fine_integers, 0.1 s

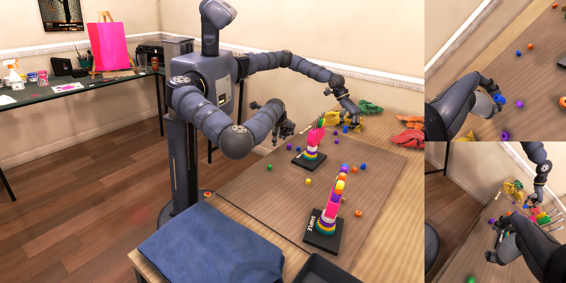R 366 59 895, 1 5 -100, 16 99 5, 52, tips 15 13 124, 24 80 125, 6 80 126, -10 40 66, -22 39 60. L 597 388 881, 5 -2 -100, -93 36 -5, 15, tips 15 -30 124, 24 -60 126, 6 -60 125, -10 -40 60, -21 -40 54. Base. Camera 627 -922 1458, -45 73 -51, 85 53 1
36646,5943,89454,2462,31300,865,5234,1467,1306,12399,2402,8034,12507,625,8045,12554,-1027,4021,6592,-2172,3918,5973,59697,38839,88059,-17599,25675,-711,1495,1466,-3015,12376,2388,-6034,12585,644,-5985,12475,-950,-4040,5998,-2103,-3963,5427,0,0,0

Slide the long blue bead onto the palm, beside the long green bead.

36647,5911,89458,2462,31298,872,5256,1473,1316,12401,2398,7982,12509,622,8051,12550,-1032,4011,6592,-2177,3943,5920,58655,36291,92237,-17048,26076,-587,23,1570,-3905,12153,2303,-5327,12342,628,-5664,12352,-950,-4140,5698,-2103,-4063,5227,2,0,0
